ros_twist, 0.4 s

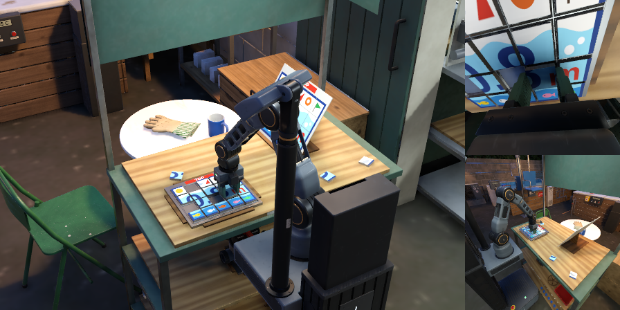R 418 84 55, 0 -1 -100, -2 -100 1, 45. Base. Camera -1122 898 1419, 72 -39 -57, -48 -88 -1

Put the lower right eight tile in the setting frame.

twist: {linear: {x: -0.002, y: -0.001, z: -0.006}, angular: {x: 0.00, y: 0.00, z: 0.00}}
gripper: {position: 0.062}
cmd_vel: {linear: {x: 0.000, y: 0.000}, angular: {z: 0.000}}
